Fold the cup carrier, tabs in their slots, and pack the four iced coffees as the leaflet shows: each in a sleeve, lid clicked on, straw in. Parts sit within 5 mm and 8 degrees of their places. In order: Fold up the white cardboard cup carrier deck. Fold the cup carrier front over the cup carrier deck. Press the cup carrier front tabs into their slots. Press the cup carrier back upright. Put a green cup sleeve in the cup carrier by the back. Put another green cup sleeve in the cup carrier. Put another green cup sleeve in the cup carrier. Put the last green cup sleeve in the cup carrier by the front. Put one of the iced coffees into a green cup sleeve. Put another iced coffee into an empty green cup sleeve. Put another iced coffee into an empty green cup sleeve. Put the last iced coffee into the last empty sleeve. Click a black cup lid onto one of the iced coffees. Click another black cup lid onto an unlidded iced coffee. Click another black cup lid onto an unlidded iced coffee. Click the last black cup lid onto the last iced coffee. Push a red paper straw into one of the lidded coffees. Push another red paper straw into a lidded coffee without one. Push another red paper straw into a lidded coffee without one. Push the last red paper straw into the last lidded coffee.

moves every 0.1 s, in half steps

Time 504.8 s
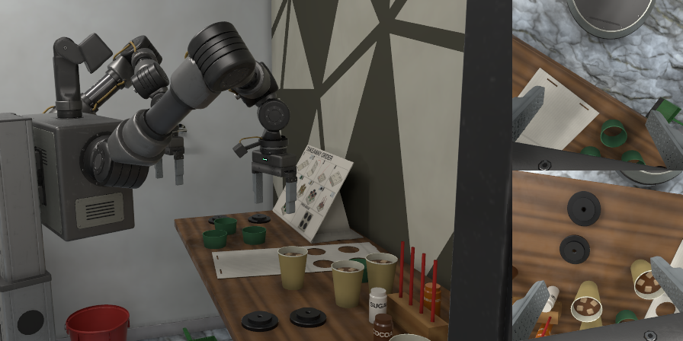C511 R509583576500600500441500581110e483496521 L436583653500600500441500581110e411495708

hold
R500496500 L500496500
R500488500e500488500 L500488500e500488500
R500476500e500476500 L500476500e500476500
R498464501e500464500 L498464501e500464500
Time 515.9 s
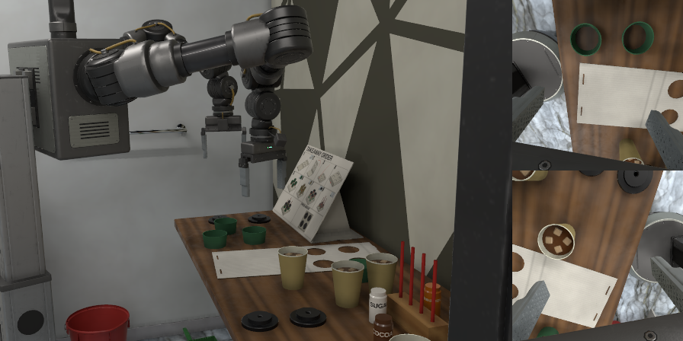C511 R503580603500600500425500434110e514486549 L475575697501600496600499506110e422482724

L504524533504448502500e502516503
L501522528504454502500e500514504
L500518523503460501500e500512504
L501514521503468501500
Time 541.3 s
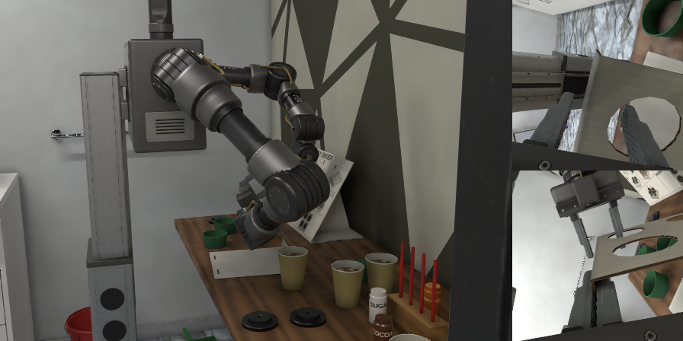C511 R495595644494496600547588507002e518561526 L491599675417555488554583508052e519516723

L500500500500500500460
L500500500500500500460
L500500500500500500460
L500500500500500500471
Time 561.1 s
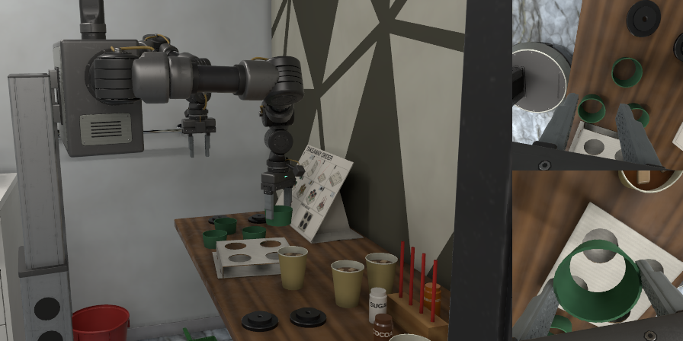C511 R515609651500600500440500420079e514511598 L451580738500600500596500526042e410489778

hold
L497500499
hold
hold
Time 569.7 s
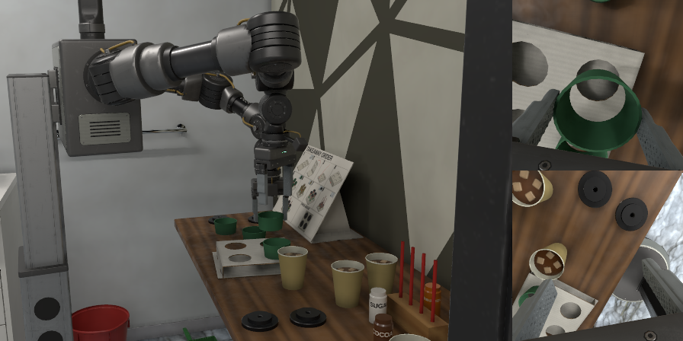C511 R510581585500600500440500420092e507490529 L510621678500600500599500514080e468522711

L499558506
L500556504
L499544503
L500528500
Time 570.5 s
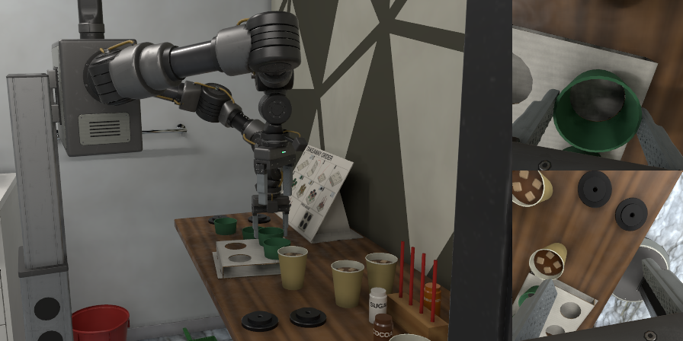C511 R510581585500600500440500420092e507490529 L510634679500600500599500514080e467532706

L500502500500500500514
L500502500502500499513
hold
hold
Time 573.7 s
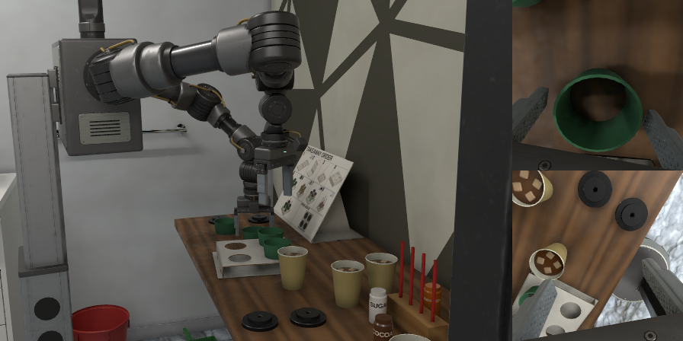C511 R510581585500600500440500420092e507490529 L497644713499600500600501501102e456533734

L500500500
hold
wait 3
L498500501500500500492
hold
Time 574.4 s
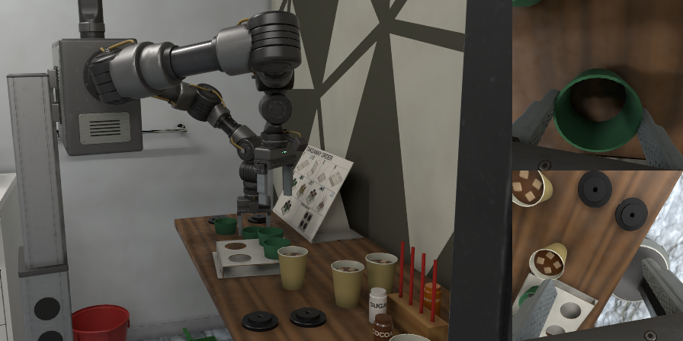C511 R510581585500600500440500420092e507490529 L497644713499600500600501501080e456533734

hold
hold
L501472497
L499440494500502500500
L499410479500506500500
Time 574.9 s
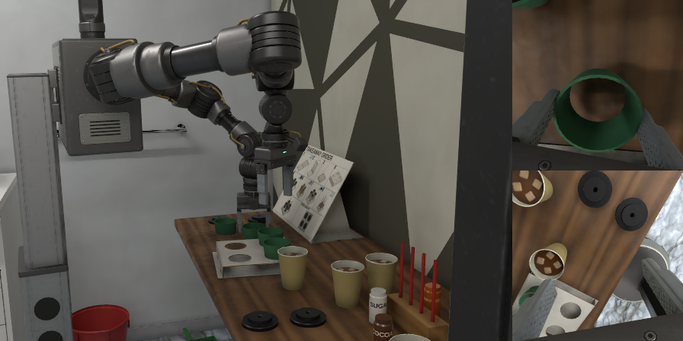C511 R510581585500600500440500420092e507490529 L497639712500600500600500500080e456529736

L493404462500508500500e510426512
L490410435500510500500
L485426412498512501500
L483452395498512501500
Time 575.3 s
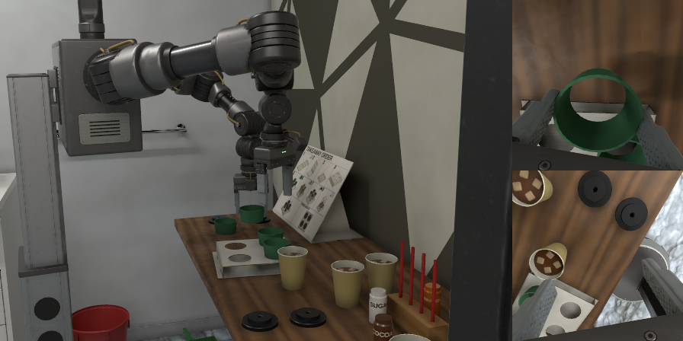C511 R510581585500600500440500420092e507490529 L495623703501600500600499495080e459517736

L483470390500512500500
L481484384501514502500
L481492384500514500500e533500418
L479498381500514500500
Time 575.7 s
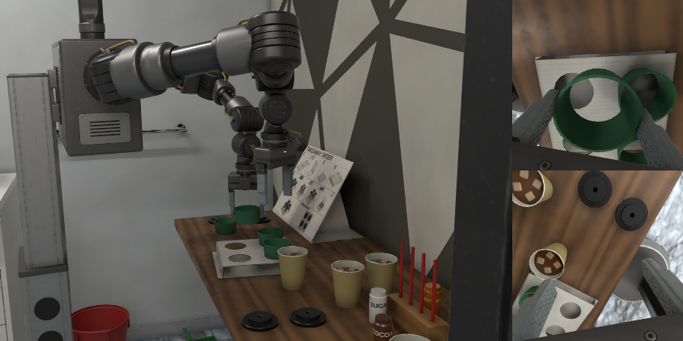C511 R510581585500600500440500420092e507490529 L491617678500600500599500484080e465516723

L480500382500512500500
L481502384498510501500
L482504389498510501500
L485514415500508500500
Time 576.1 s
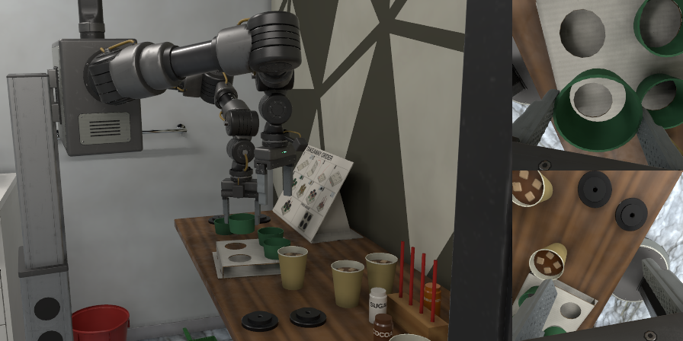C511 R510581585500600500440500420092e507490529 L488617655500600500597500477080e469518705

L489524445
L497518476499502498500
L497508492
hold
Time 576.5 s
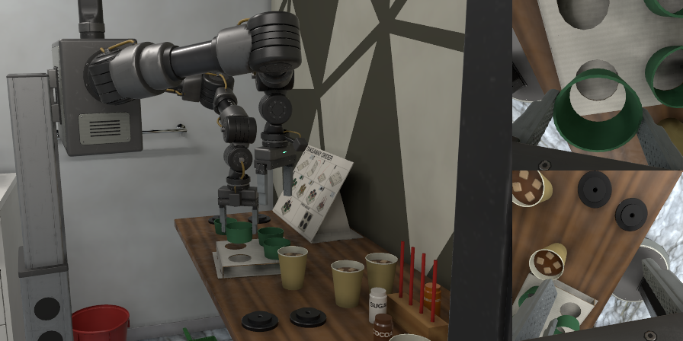C511 R510581584500600500440500420092e507490529 L486620647500600500597500475080e470521698

hold
L500500500
L500512500
L500532500
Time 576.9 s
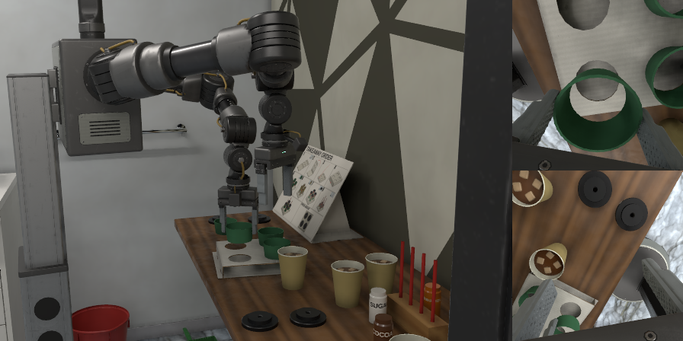C511 R510581585500600500440500420092e507490529 L486621647500600500597500474080e470522698

L498552501
L498560501
L499554503e491550489
L500536500502500499500e491538494
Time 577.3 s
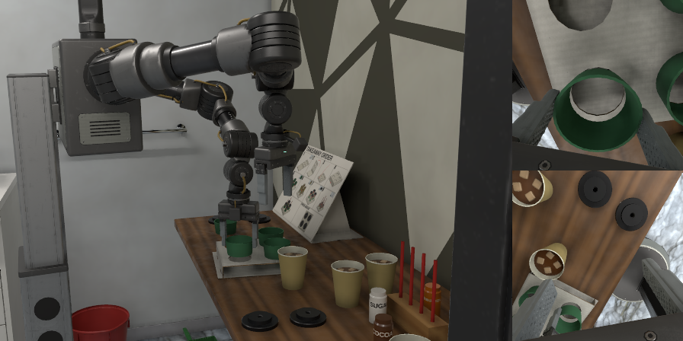C511 R510581585500600500440500420092e507490529 L486632647500600500597500474080e468530696

L498520501
L500508500500500500500
hold
L500500500
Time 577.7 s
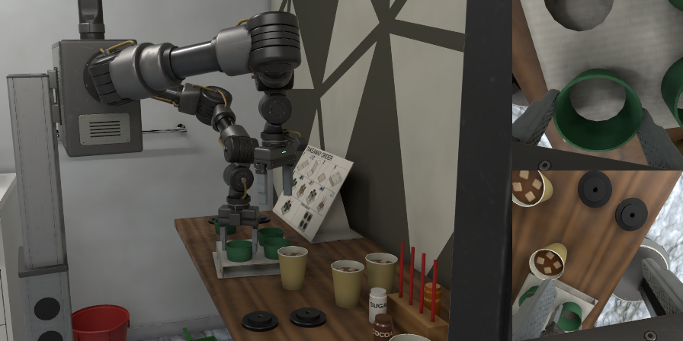C511 R510581585500600500440500420092e507490529 L486635647500600500597500474080e467533695

hold
L500500500500500500514
L500500500500500500513
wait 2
L500496500
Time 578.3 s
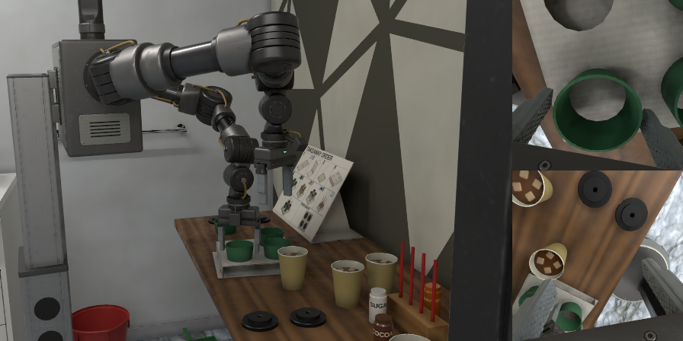C511 R510581585500600500440500420092e507490529 L486635647500600500597500474093e467533695

L500474500
L498450504
L494442525
L491446550500500500509
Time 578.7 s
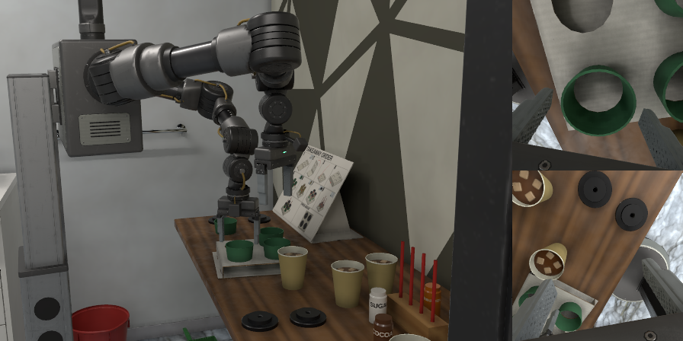C511 R510581585500600500440500420092e507490529 L486627649500600500597500474093e468528699

L487460584
L484476607
L482490618e475480610
L480496622e468482607
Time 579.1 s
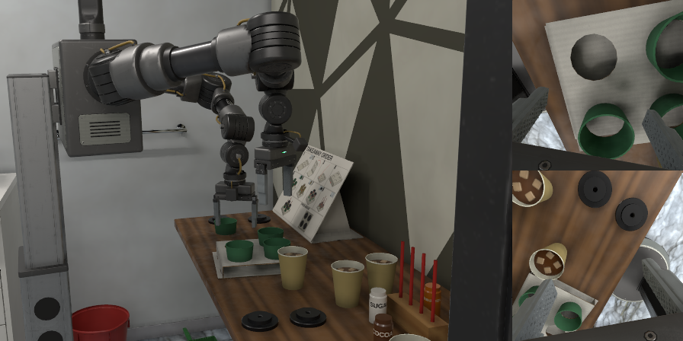C511 R510581585500600500440500420092e507490529 L483621668500600500597500474102e466523719

L480498619e462482604
L482498618e457484598
L479500617e450484597
L481500620e445484593
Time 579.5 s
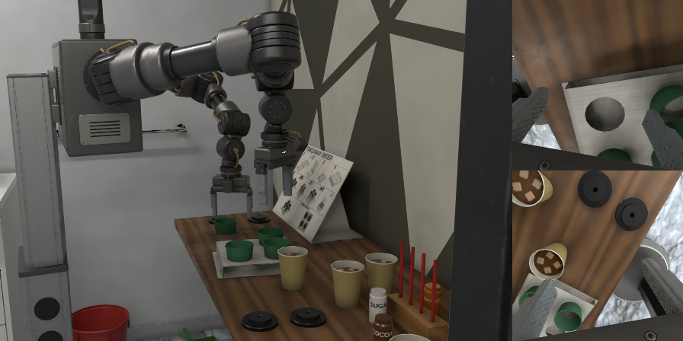C511 R510581585500600500440500420092e507490529 L479621692500600500597500474102e457519739

L481500620e439486590
L481502620e438486582
L480504619e435486576
L480508619e433488570
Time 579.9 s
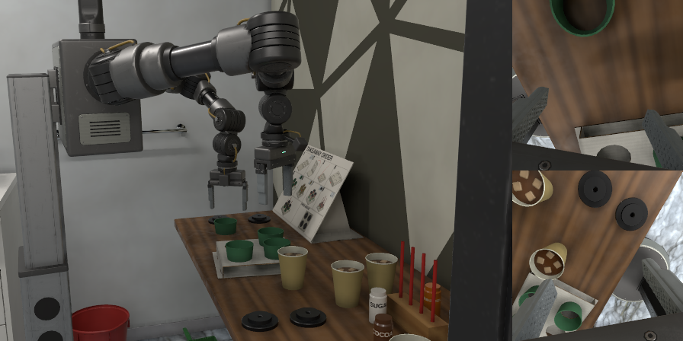C511 R510581585500600500440500420092e507490529 L475621717500600500597500474102e445516756

L481516616e437500558
L482528610e444506547
L487540581
L491544550
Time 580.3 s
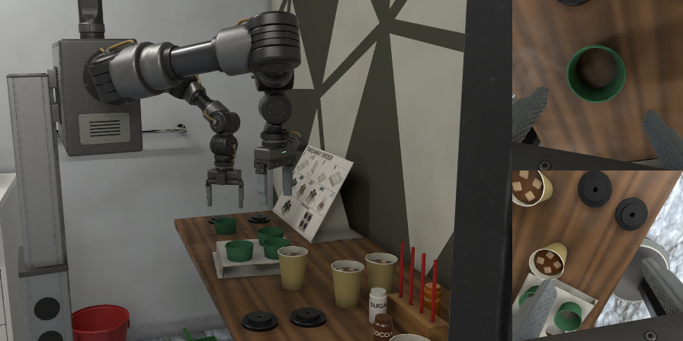C511 R510581585500600500440500420092e507490529 L472626738500600500597500474102e434518766

L497530521
L500510507
hold
hold
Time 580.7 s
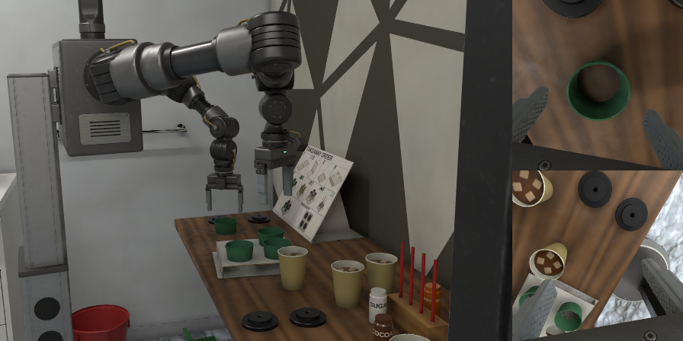C511 R510581585500600500440500420092e507490529 L472630741500600500597500474102e433520766

hold
L500520500
L502540499
L502550499
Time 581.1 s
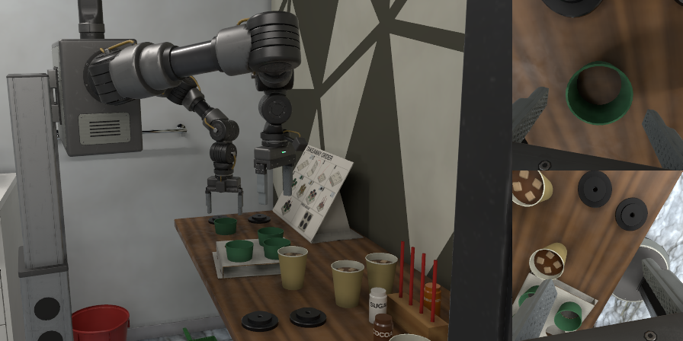C511 R510581585500600500440500420092e507490529 L471634741500600500597500474102e433523765

L503548498
L502542499
L500536500e494534494
L498522501e490528499
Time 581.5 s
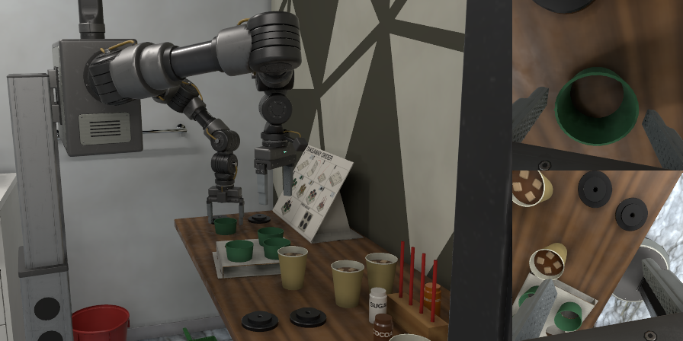C511 R510581585500600500440500420092e507490529 L472642741500600500597500474102e434530763

hold
L500500500
L500500500499500498472
hold
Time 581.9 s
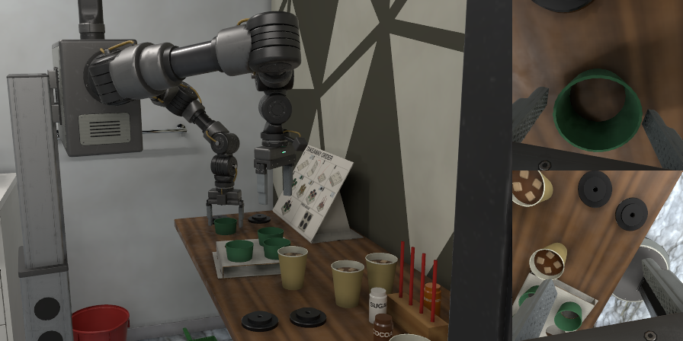C511 R510581585500600500440500420092e507490529 L472644741500600500597500474102e433532763

hold
hold
hold
hold
L500500500500500500493
L500500500500500500504
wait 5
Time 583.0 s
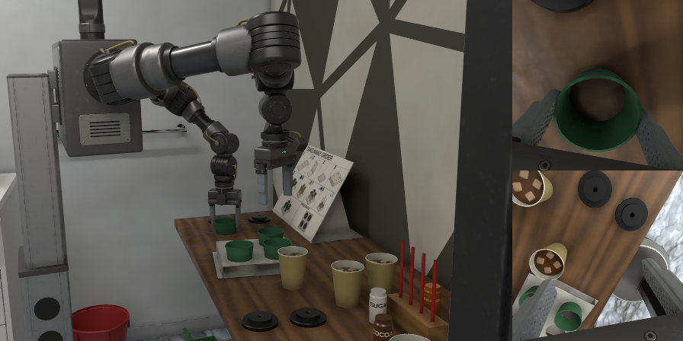C511 R510581585500600500440500420092e507490529 L472644741500600500597499474079e433532763

L501476497
L502450492
L505430471
L507428444501500502500
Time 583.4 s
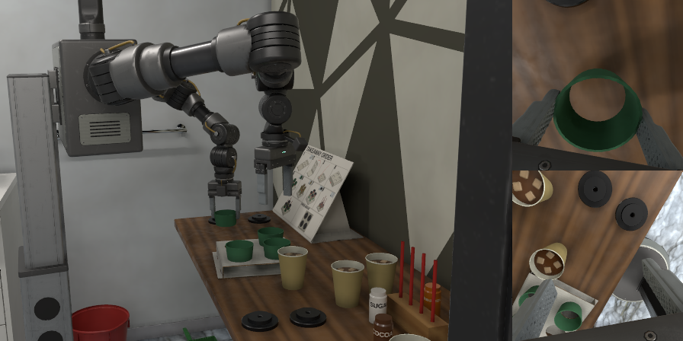C511 R510581585500600500440500420092e507490529 L472636738501600500597499474079e433527765

L511436420
L517450407e549474465
L517464399e556484453
L517474395e559490444
